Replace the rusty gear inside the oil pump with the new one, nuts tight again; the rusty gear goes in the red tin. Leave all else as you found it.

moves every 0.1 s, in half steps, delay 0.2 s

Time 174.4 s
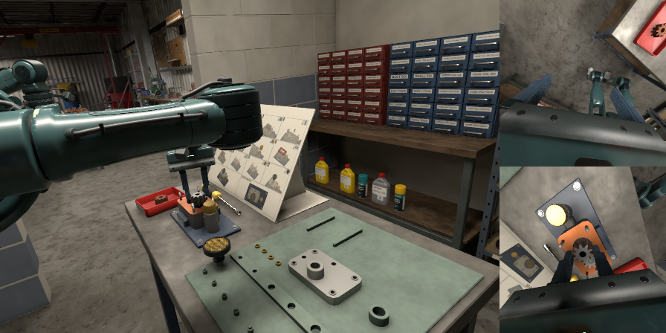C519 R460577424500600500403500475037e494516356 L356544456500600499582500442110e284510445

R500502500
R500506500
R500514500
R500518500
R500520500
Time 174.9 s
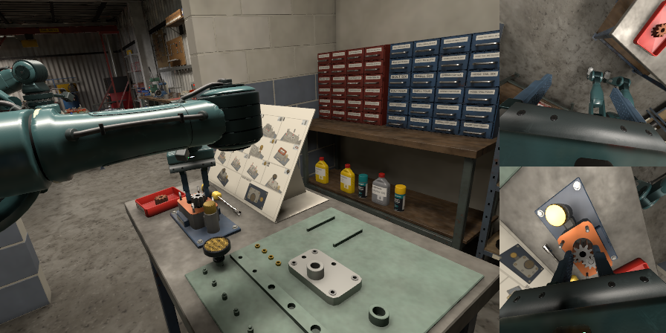C519 R460578424500600500403500475037e494517356 L356544456500600499582500442110e284510445

R500516500
R500512500
R500508500
hold
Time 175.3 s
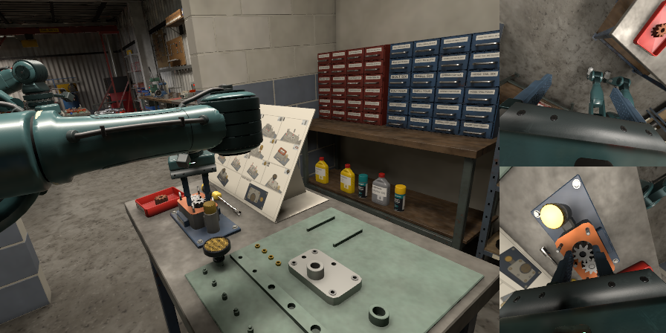C519 R460582424500600500403500475037e494518356 L356544456500600499582500442110e284510445

hold
R500508500498500500510
R500508500500500500509
hold
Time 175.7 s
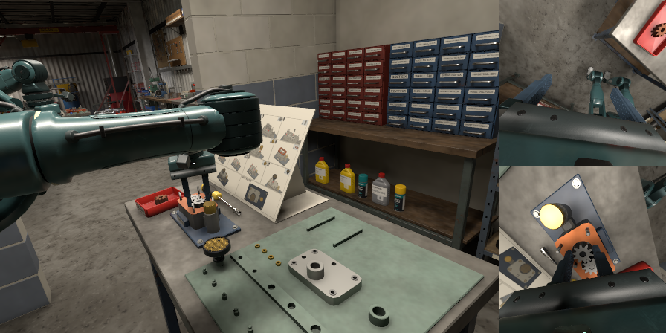C519 R460582424500600501403500475037e494519356 L356544456500600499582500442110e284510445

hold
R500498498
R500488498
R502470496
R508454494500498500500
